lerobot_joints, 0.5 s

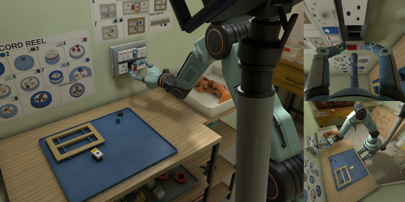R joints 12 27 108 -33 -61 -130, 679 -21 181, 96 30 -1, -15 48 -86, 32, tips 0 -30 147, 27 18 147, -8 4 139. Torso joints 149. Base. Camera -199 530 663, 68 -51 -53, -59 -81 1
{"j1.pos": 11.6, "j2.pos": 26.8, "j3.pos": 107.8, "j4.pos": -33.1, "j5.pos": -61.0, "j6.pos": -129.9, "grip.pos": 22, "thumb_x.pos": 0.0, "thumb_y.pos": -29.8, "thumb_z.pos": 147.0, "index_x.pos": 27.5, "index_y.pos": 17.6, "index_z.pos": 147.4, "middle_x.pos": -8.2, "middle_y.pos": 4.4, "middle_z.pos": 139.5, "t1.pos": 149.3, "forward.pos": 0.0, "left.pos": 0.0, "turn_left.pos": 0.0}

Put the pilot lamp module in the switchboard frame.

{"j1.pos": 11.6, "j2.pos": 28.8, "j3.pos": 104.3, "j4.pos": -34.2, "j5.pos": -61.1, "j6.pos": -128.6, "grip.pos": 12, "thumb_x.pos": -1.0, "thumb_y.pos": -12.9, "thumb_z.pos": 141.0, "index_x.pos": 13.3, "index_y.pos": -4.3, "index_z.pos": 138.8, "middle_x.pos": -7.5, "middle_y.pos": 4.4, "middle_z.pos": 139.1, "t1.pos": 149.3, "forward.pos": 0.0, "left.pos": 0.0, "turn_left.pos": 0.0}
